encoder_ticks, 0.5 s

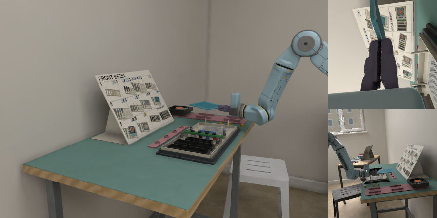R joints 0 42 -4 118 32 -84 -66, 693 -63 94, 98 -19 0, 0 -1 -100, 2. Torso joints 418. Base. Camera 363 1166 352, 45 -87 -21, -89 -46 0
2048,2528,1998,3395,2416,1097,1297,2,418,0,0,2048

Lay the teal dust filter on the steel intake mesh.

2070,2519,2034,3525,2230,932,1399,0,418,0,0,2048
